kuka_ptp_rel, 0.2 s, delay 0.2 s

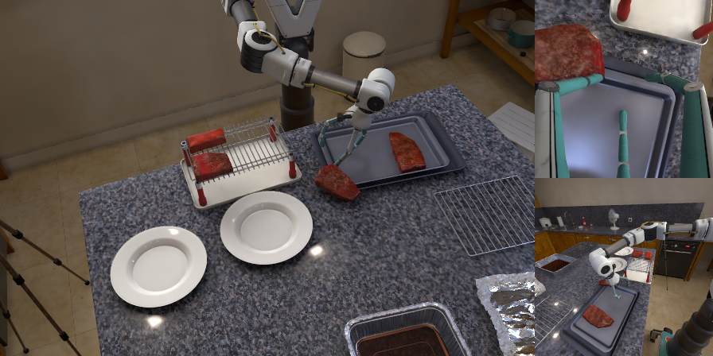R joints 86 1 -103 64 -95 100 76, 506 32 35, -7 -41 -91, -98 20 -1, 84, tips 0 -49 199, 42 24 200, -42 22 197. Torso joints 449. Base. Camera 1710 -300 1258, -68 6 -73, 16 98 -7

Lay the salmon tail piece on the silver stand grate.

PTP_REL {A1 -0.23, A2 1.04, A3 0.34, A4 0.80, A5 0.08, A6 -0.79, A7 1.58}
GRIP(113.2)
SET_thumb({thumb_x 0.0, thumb_y -1.4, thumb_z -0.1})
